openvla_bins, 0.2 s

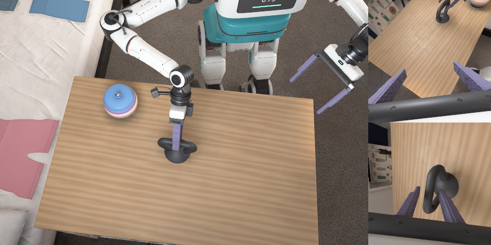R -25 69 1191, -7 83 55, 15 -54 83, 51. L 408 -94 1104, -49 59 64, -53 -78 32, 128. Camera 1229, 0 -38 -93

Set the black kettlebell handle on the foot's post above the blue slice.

127 138 135 128 128 128 102 128 128 128 128 128 128 255
